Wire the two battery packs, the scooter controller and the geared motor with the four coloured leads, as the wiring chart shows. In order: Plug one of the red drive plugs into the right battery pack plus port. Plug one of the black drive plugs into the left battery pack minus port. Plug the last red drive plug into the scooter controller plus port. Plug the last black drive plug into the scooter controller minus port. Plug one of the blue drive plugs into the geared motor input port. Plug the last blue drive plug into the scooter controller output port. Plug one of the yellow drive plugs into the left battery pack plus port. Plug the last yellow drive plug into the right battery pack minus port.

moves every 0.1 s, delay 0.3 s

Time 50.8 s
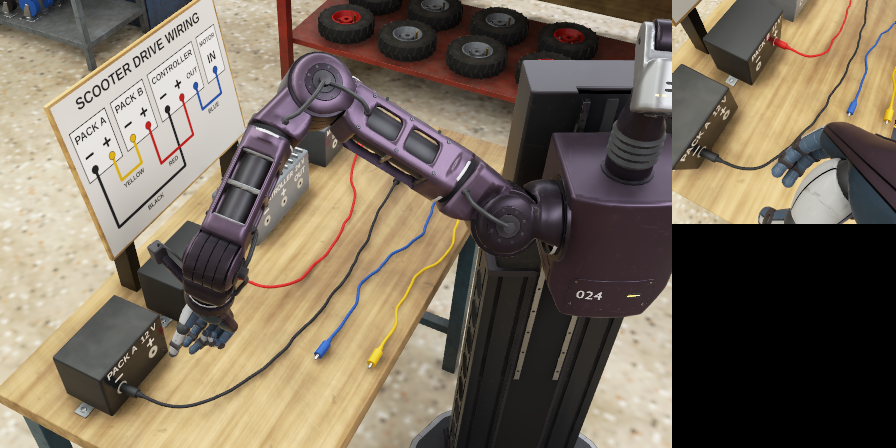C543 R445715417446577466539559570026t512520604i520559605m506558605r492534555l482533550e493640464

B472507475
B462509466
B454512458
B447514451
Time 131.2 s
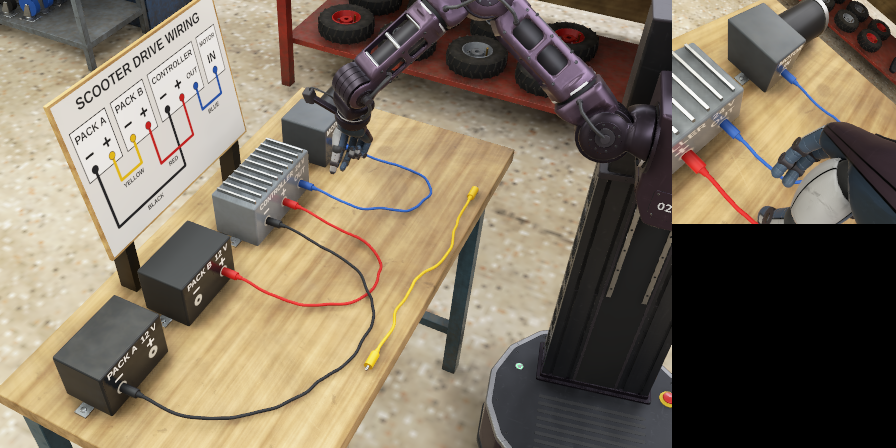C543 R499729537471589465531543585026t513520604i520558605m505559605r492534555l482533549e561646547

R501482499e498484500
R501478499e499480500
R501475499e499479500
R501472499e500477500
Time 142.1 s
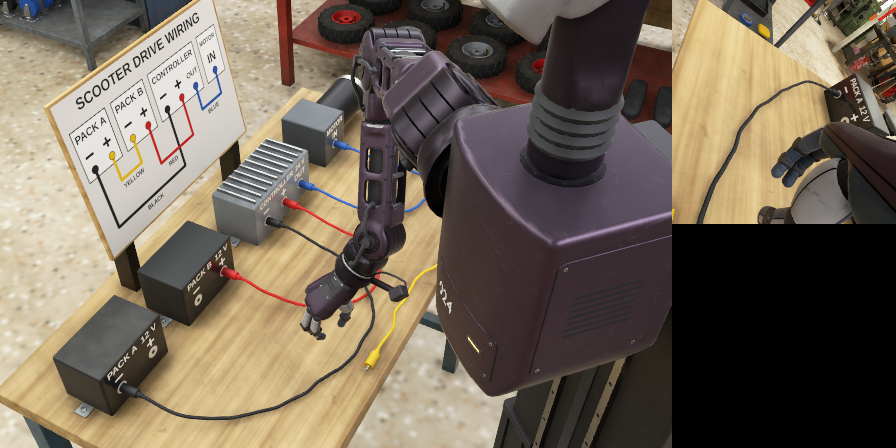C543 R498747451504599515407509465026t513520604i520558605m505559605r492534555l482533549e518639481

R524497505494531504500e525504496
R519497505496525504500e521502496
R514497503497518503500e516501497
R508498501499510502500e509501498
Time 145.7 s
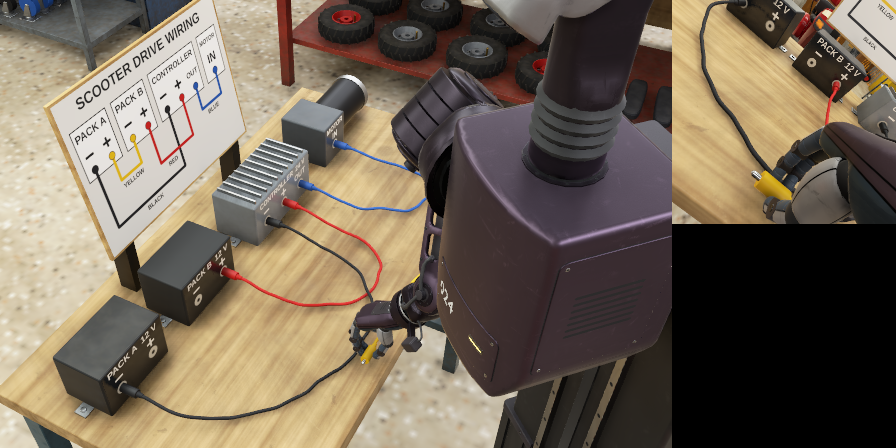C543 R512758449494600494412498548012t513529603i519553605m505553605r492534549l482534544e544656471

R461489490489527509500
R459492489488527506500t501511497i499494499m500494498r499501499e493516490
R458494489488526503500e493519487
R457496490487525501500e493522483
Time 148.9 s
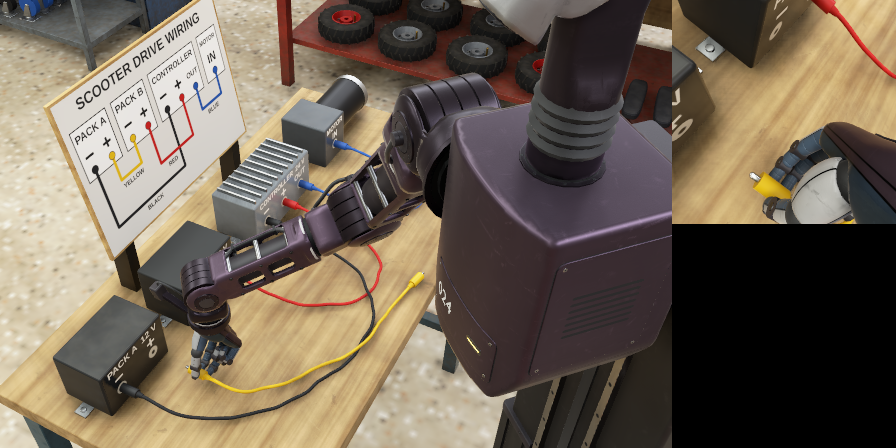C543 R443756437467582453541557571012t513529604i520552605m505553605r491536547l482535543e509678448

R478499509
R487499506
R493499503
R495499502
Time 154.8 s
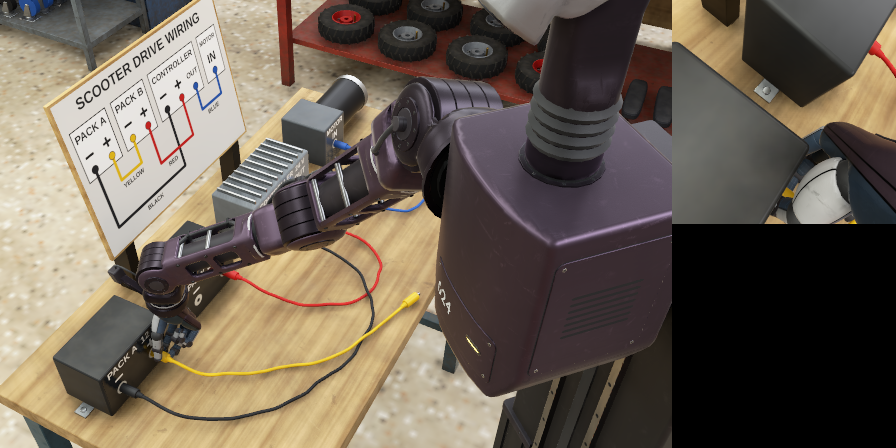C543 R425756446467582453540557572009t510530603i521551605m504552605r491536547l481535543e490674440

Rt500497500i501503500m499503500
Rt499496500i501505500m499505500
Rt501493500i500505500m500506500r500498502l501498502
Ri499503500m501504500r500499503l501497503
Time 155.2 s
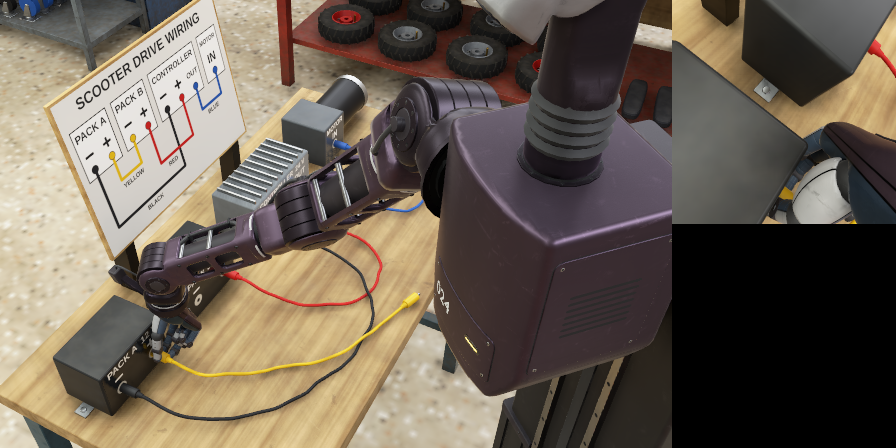C543 R426756445467582453540557572013t511528604i521553605m505554605r491536547l481535543e491674441

Rt502496501i499500500m501500500r500498506l500499503
R501499499l500499503
R502499498m500498500r500500502
R504498498t501501500r500500502l500501503
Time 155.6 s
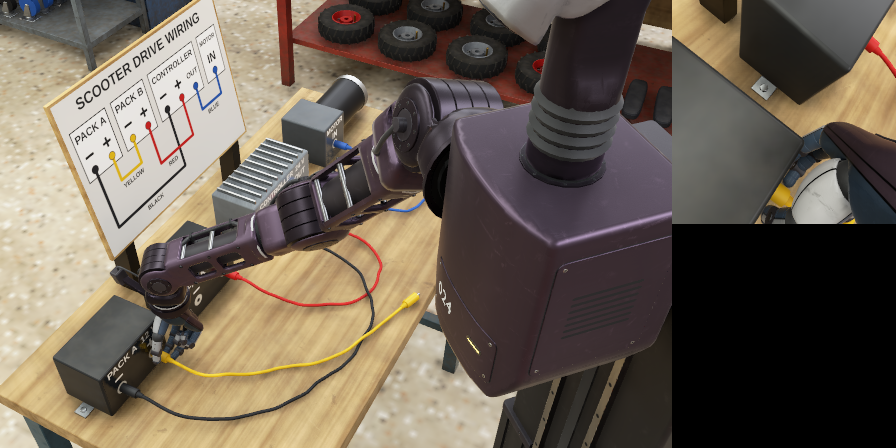C543 R426756445467582453540557572025t511522604i520558605m505559605r491535549l482533545e491674441

Rl500501502
R502499499l501500501
Rr500500502l501500501
hold
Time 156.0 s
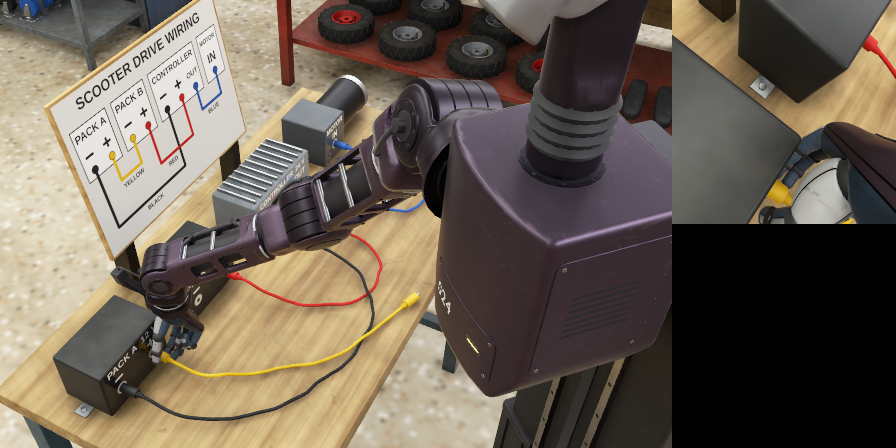C543 R427755444467582453540557572024t512521604i520557605m505557605r492534553l481533548e492675441

Rl500500501
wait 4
R505488499t500498500i500502500m500501500
R511475499
R519461500501498502500e530490539
R525455499501496503500m500501500e530476550
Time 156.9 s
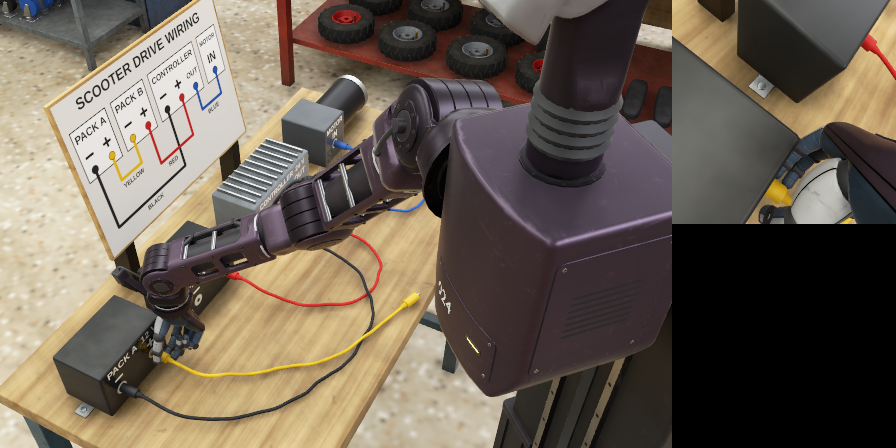C543 R427755444467582453540557572023t513522604i520557605m505557605r492534556l482533550e493675442

R532454497502493504500e528462556
R536459495503492504500e524457551
R534471494502493503500
R527482495501495502500
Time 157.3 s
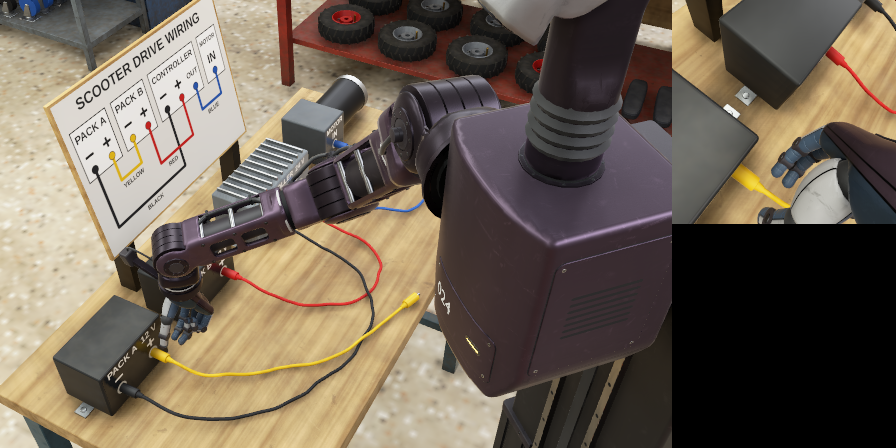C543 R433742445466582454537557573026t513520604i520559605m505558605r492534556l482533550e503671455

R515491497
hold
hold
R500500499
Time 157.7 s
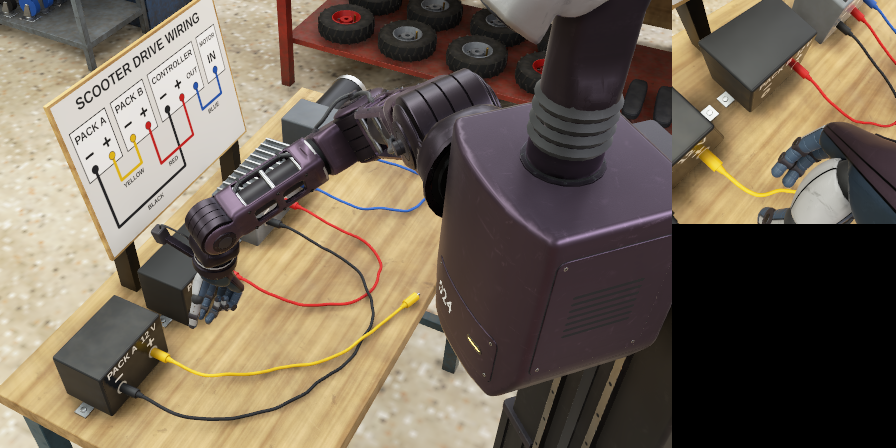C543 R446730443466582454528556578027t513520604i520559605m505559605r492534556l482533550e512657471

hold
B497496499
B490486497
B482474494
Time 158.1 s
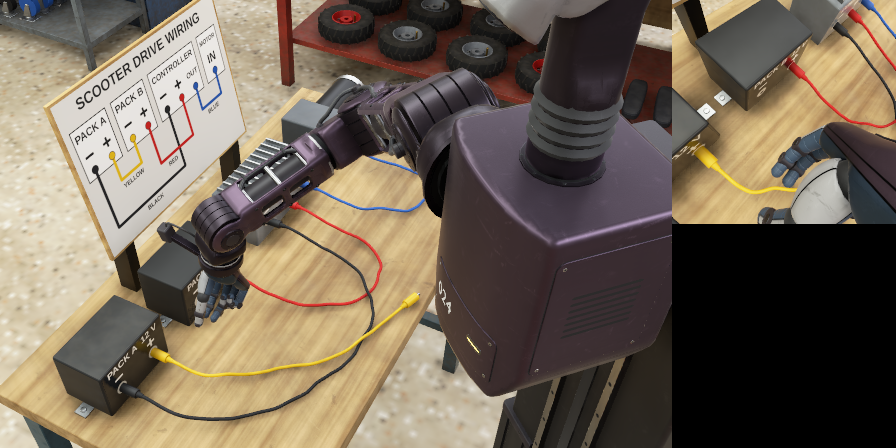C543 R448729443467582453527556578027t513520604i520559605m505559605r492534556l482533550e513656472

B475465492
B473462492
B477467493
B485478495
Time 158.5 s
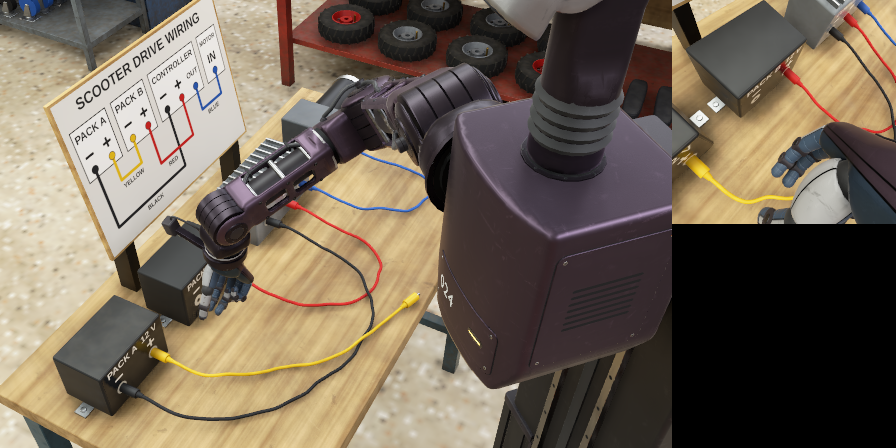C543 R450729449467582454528555579027t513520604i520559605m505559605r492534556l482533550e515656478

hold
hold
hold
hold
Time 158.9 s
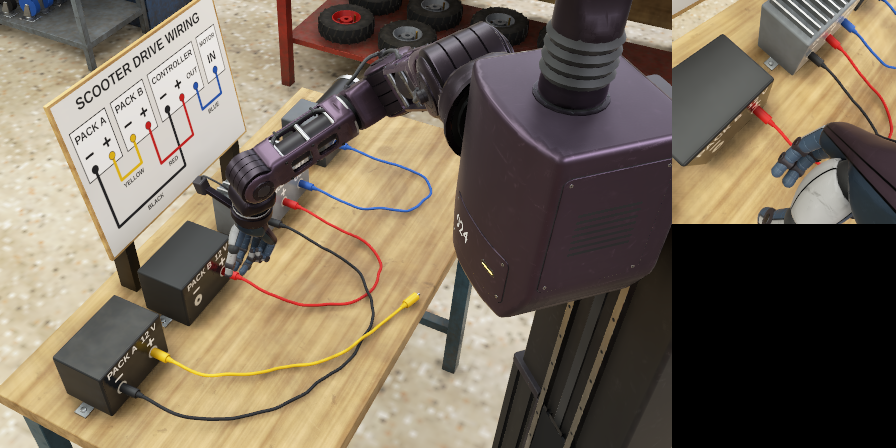C543 R457729470465581454529556577027t513520604i520559605m505559605r492534556l482533550e522656495

hold
hold
hold
hold
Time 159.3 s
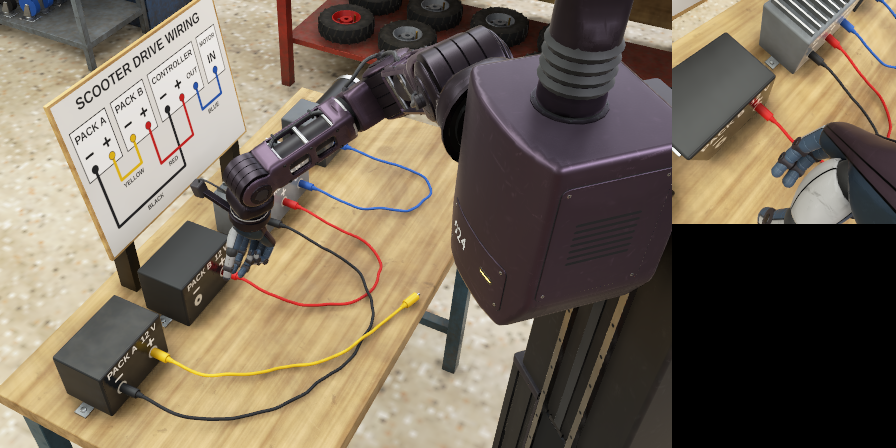C543 R456729467466582455529555578027t513520604i520559605m505559605r492534556l482533550e522656495

hold
hold
hold
R499500500501499501500
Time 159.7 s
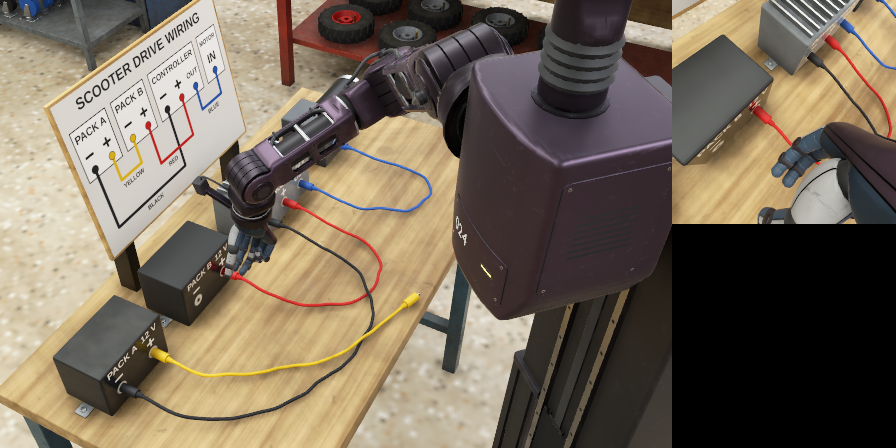C543 R456729468465582454529556578027t513520604i520559605m505559605r492534556l482533550e522656495

R497501501502494503500
R493502503505486507500
R489503506509477511500
R486504506513468514500
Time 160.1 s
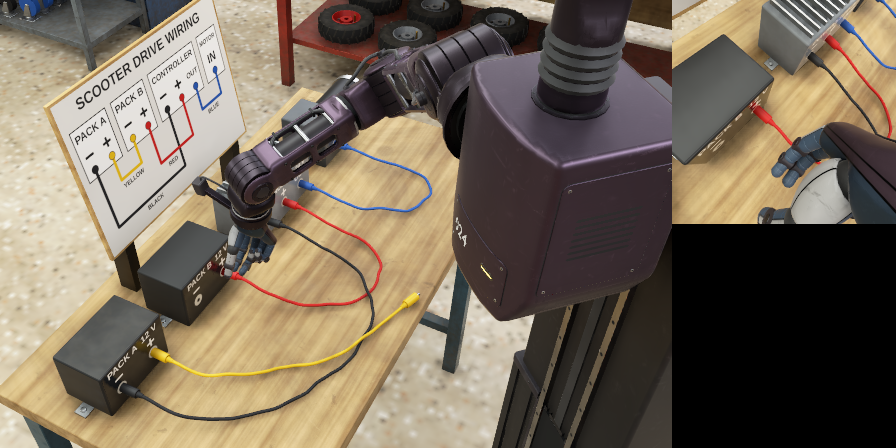C543 R456729468465582454529556578027t513520604i520559605m505559605r492534556l482533550e522656495

R485504505517458516500
R488504500521448517500
R494504493525438517500
R504506485527429516500
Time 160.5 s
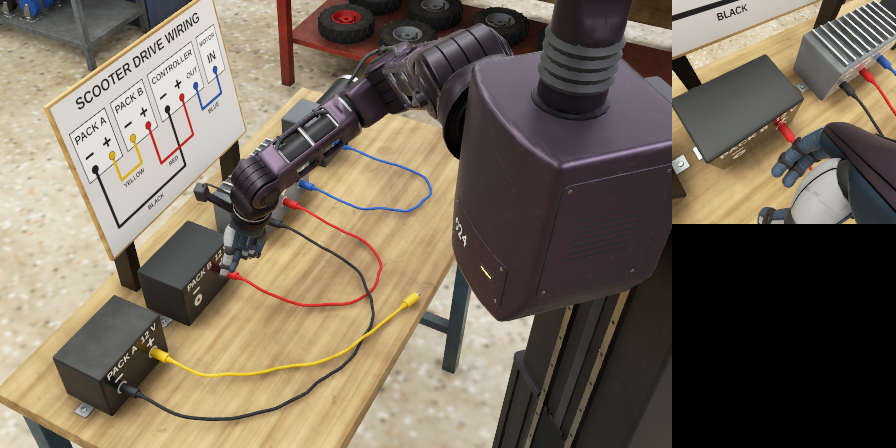C543 R452730470468583454497548588027t513520604i520559605m505559605r492534556l482533550e523655496

R517510479529422515500
R533515476530417513500
R551519476529413511500
R567522481526411509500
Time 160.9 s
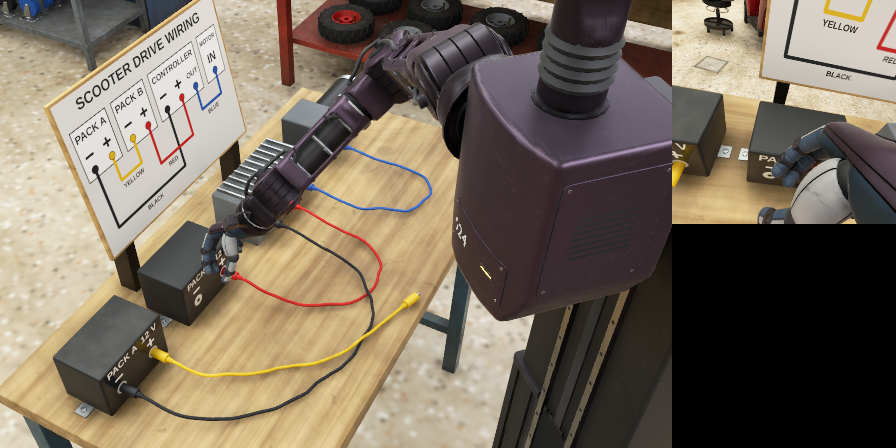C543 R450733469484591462423513562027t513520604i520559605m505559605r492534556l482533550e523651498

R581523490522410506500
R591522502517413502500
R592517514511420498500
R590511524506425495500
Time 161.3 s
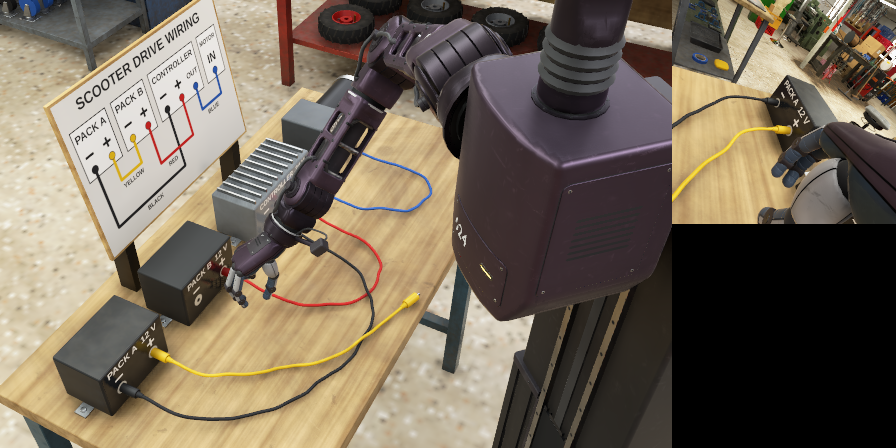C543 R468740461496600492413493451027t513520604i520559605m505559605r492534556l482533550e524647501

R579504530502436493500
R568499532500446491500e499494502
R552495528499458491500e501496502
R537495523499470492500
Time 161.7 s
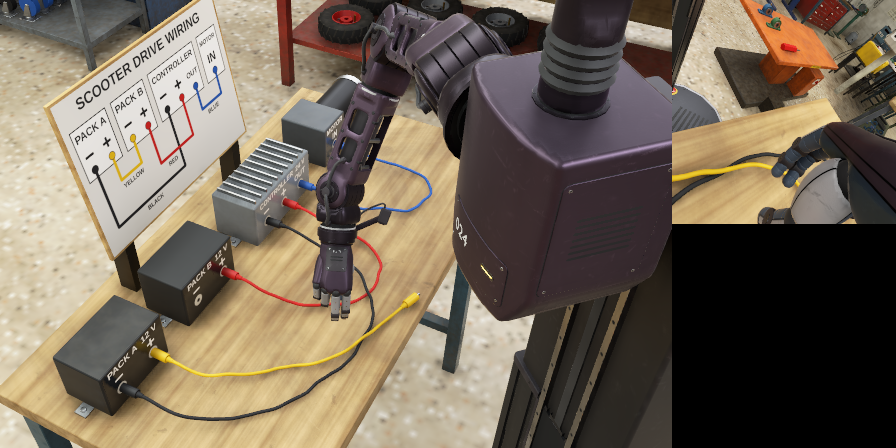C543 R504747466495600506508507401027t513520604i520559605m505559605r492534556l482533550e524642503

R521496514500483494500
R508498506500493497500
R501499500
hold
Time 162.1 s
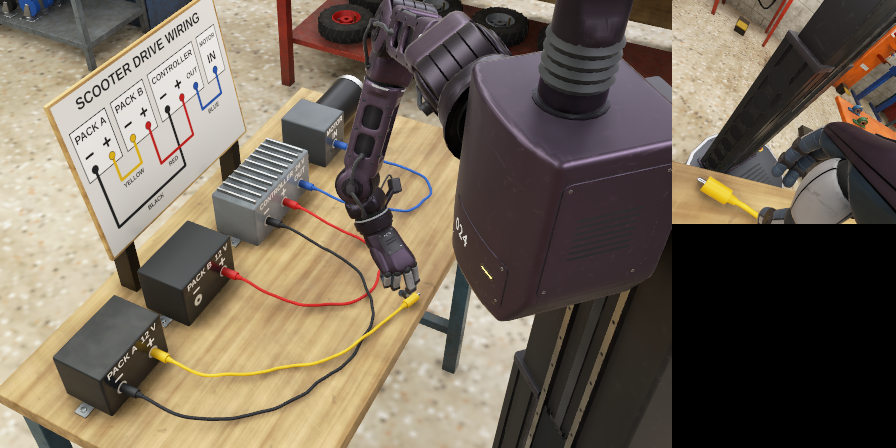C543 R527746478502600504565502424027t513520604i520559605m505559605r492534556l482533550e524640504

hold
hold
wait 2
R499500498
hold
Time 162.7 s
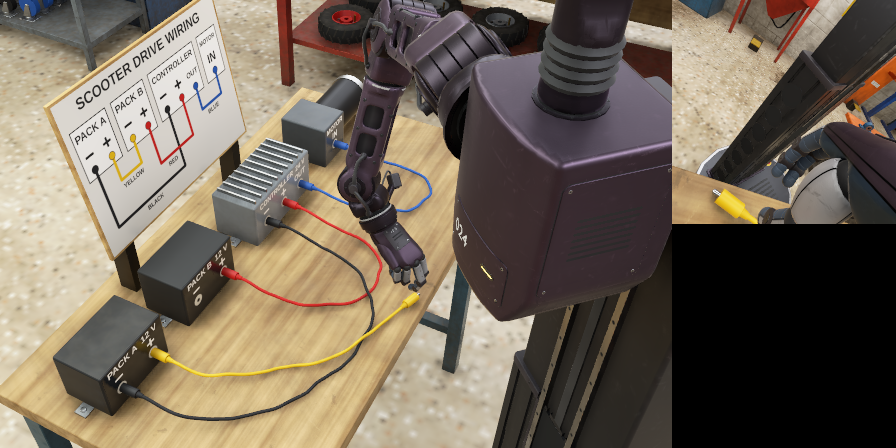C543 R529746480504600504569500428027t513520604i520559605m505559605r492534556l482533550e524639504

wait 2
R503507502t500504500i500498500m500498500
R505515505t501513497i499494499m500494498r500500498l500500499
R506523505t500506499i500497499m500497499r500500499l500499500
R504528504501500500500t501514496i499492498m500493498r500500498l501500498
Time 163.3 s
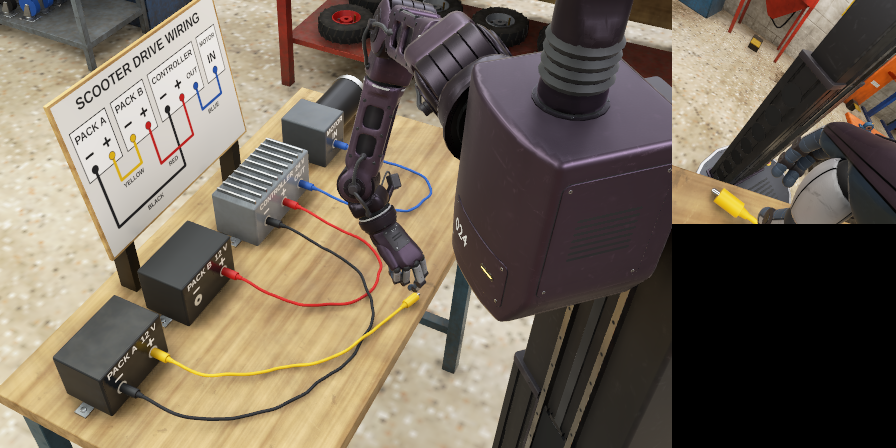C543 R529746480504600504569500428027t513520604i520559605m505559605r492534556l482533550e524640503

R503529502t499494502i500502501m500502502r500500501l501500501
R501525501
R500519499
R500513499m500502500
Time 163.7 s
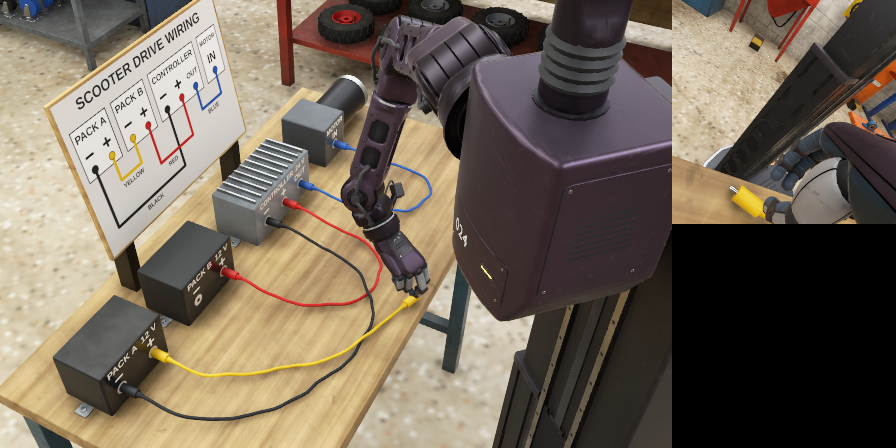C543 R531755482504600504569500428012t513529603i520554604m505554604r492534554l482533549e528648501

R500507499
hold
hold
hold
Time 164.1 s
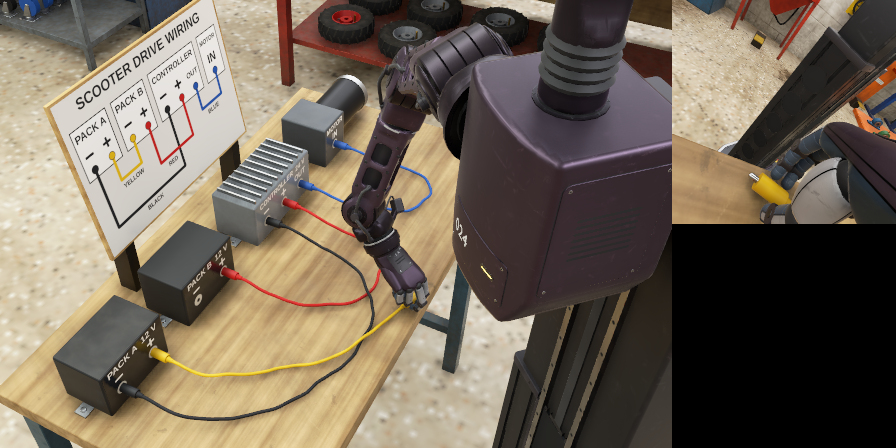C543 R531763482504600504569500428021t512523605i519556605m505556606r492534556l482533550e530657496

hold
hold
R499500500
hold
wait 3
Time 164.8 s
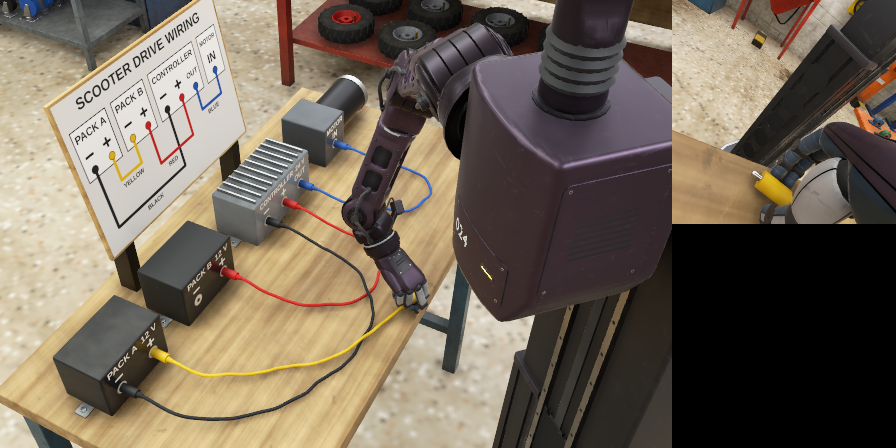C543 R531764482504600505569500428022t512523605i519556605m505557605r492534556l482533550e530657496

Rt501505500i500495500m500495500
hold
Ri500495500m500495500
Rt500503499i500498499m500499500
R498494499t501508498i500497499m500498499r500500499l500500499
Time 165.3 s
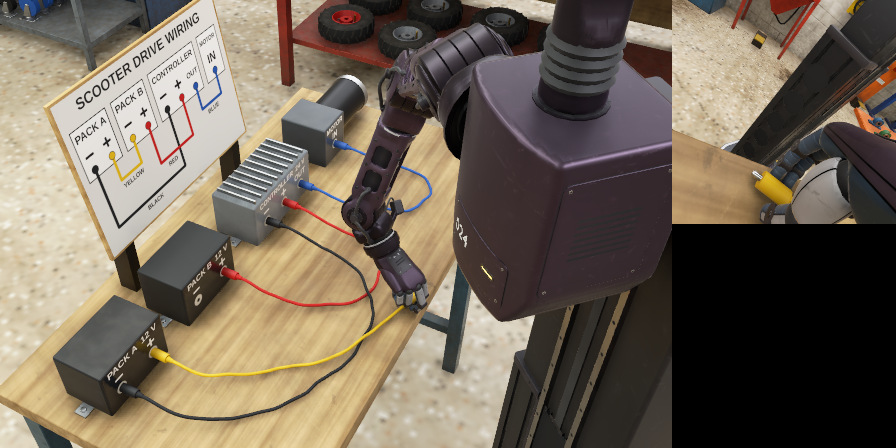C543 R531764483504600504569500428018t512524605i520554606m505555605r492534556l482533550e530657495

R495484498t501512496i499495498m500496498r500500497l500500498
R489477496499496503500t501512496i499494498
R483475494497490510500i499493498m500495498l501500498
R477477492496483516500r500500498l501500498
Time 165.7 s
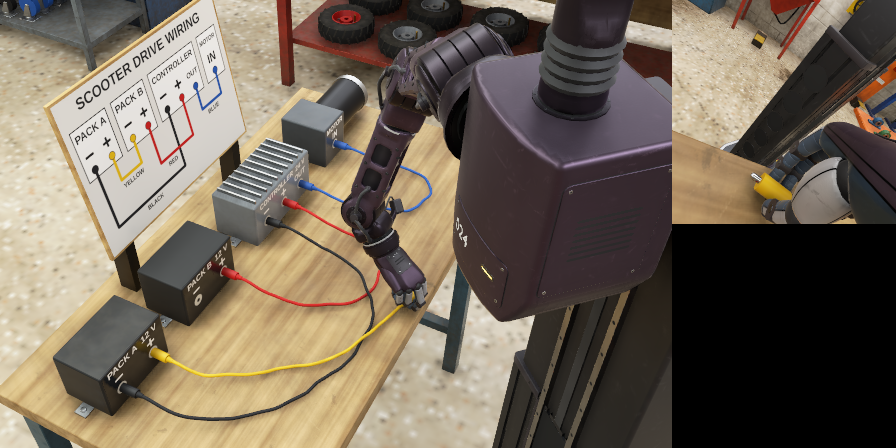C543 R530762483504600505569500428013t513527604i520552605m505553605r492534555l482533550e530657496

R472481490496478518500r500500498
R468485489498474518500r500500498l500500498
R464488488501473517500
R461490488503472516500r500500498l500500498
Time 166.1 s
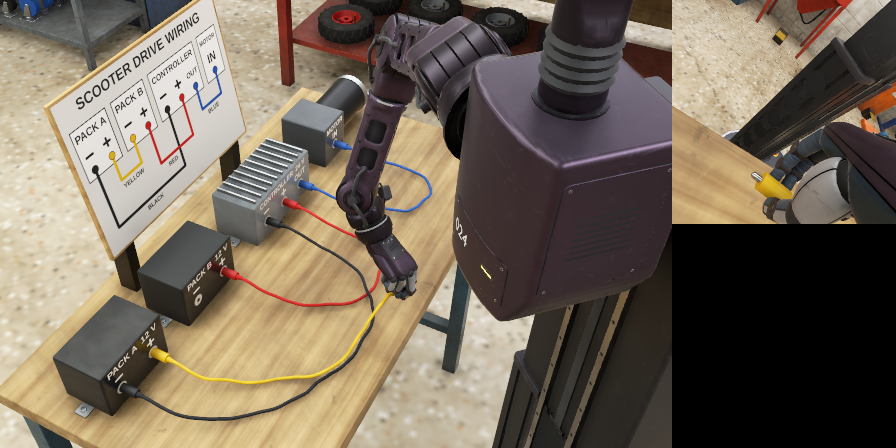C543 R523753480488599500580510441012t513528604i520552605m506553605r492534552l483533547e526646501

R460492488505472513500
R460494488507471511500
R458496487508470510500r500501498l500501499
R457498488509470509500
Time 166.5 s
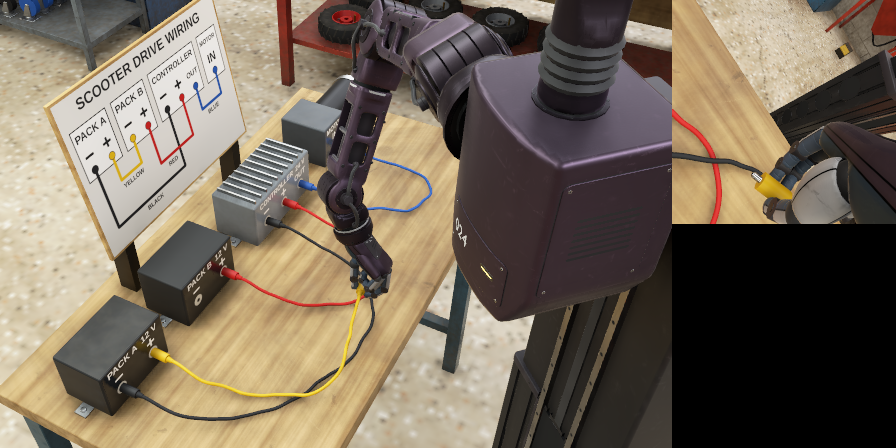C543 R507748476467594493592530475012t512528604i520552605m506553605r492534550l482533545e520640503

R455500488509470507500
R456502489508470506500
R456504490506469505500
R457506491504469505500t502511497m499494498r500501499l500501499
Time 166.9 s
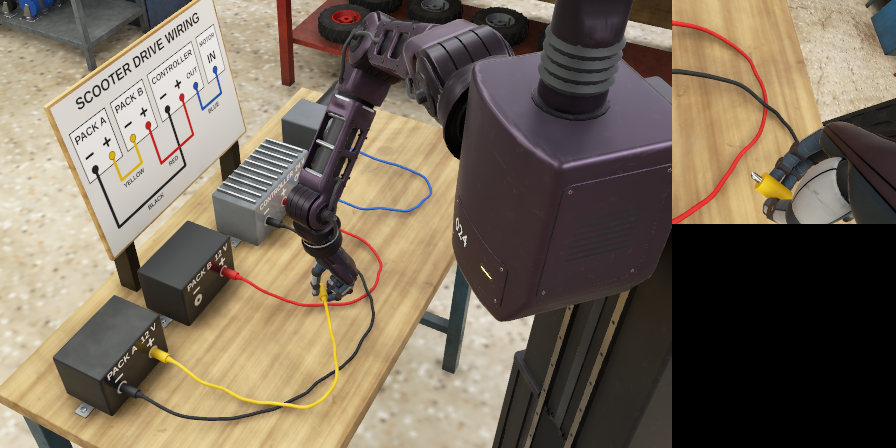C543 R490747471459590487589543517012t512528604i520552605m506553605r492534548l482534544e516645500

R458509492502469506500
R461511494499470506500
R465514497495471507500
R472514500493476506500
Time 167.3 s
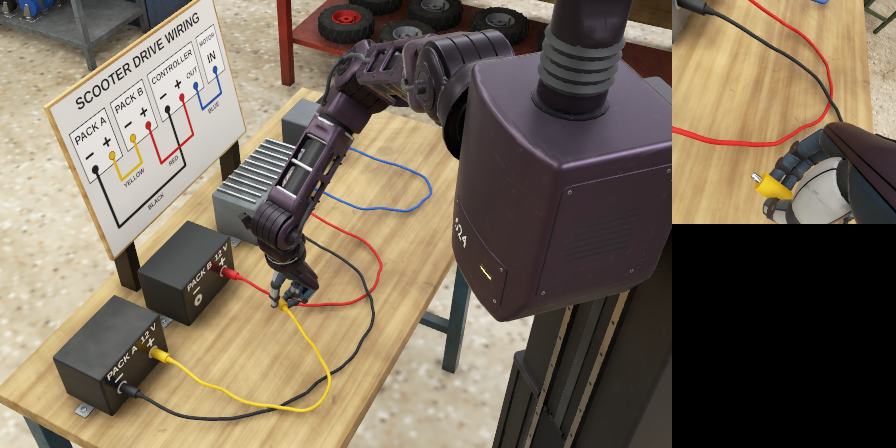C543 R472749467461589476570546555012t512528604i520552605m505553605r492535548l482535543e511653494

R480514502494483505500
R489511502496490503500
R495506501498496502500
hold
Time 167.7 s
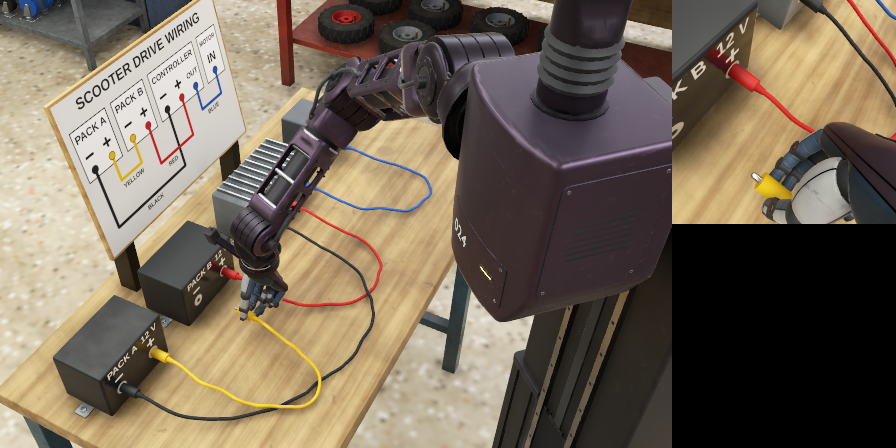C543 R459754466466583457541555573012t513528604i520552605m505552605r492535547l482535543e507658489

R501499499
hold
hold
hold
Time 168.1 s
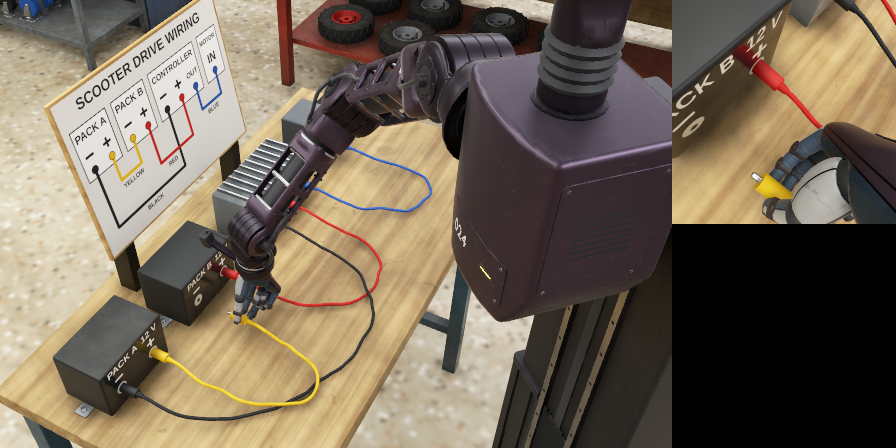C543 R457756466467581452535558574012t513528604i520552605m505552605r492535547l482535543e507659487

hold
R501500499
R502500499
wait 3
R489499504499500498500
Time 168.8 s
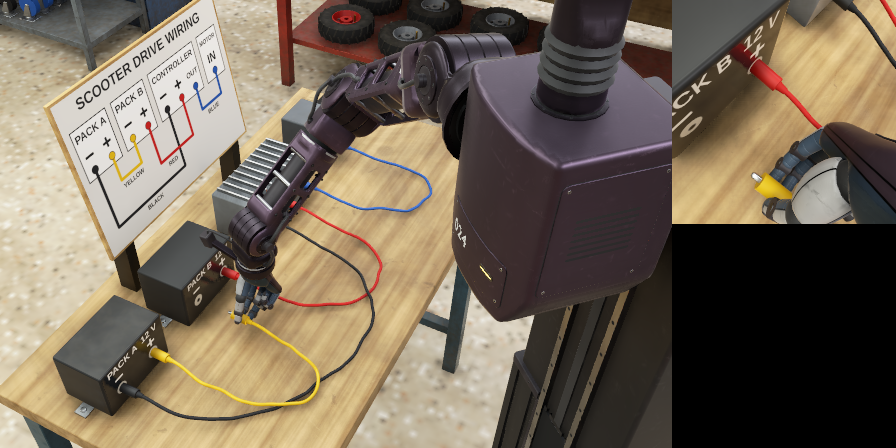C543 R457756466466581453535558574012t513528604i520552605m505552605r492535547l482535543e507659488

R478499510498501497500
R471499513498501496500
R472500512
R479499509499500498500
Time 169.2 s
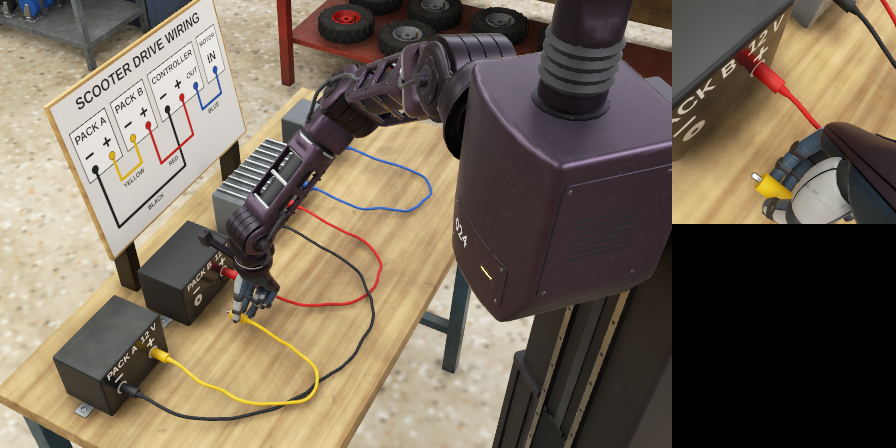C543 R455756467468581452536558573012t513528604i520552605m505552605r492535547l482535543e506659487

R487499506
R492499504
R495499502
R497499501
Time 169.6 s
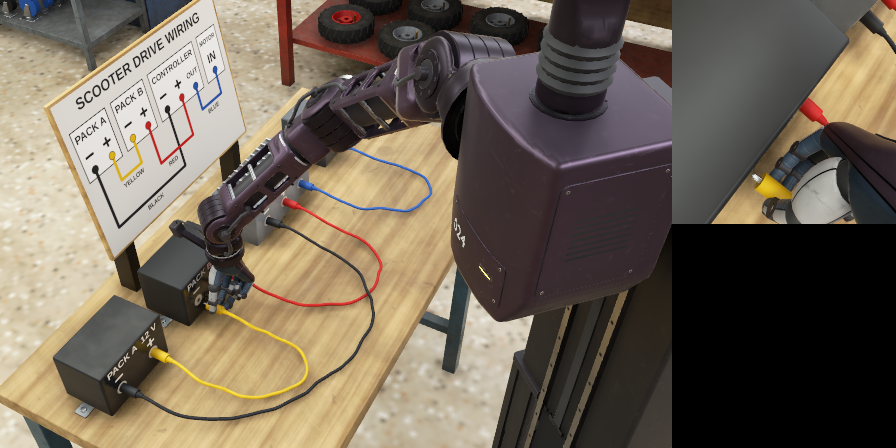C543 R445756472471582450539558572012t513528604i520552605m505552605r492535547l482535543e500662481

R497499501
hold
R499499500
hold
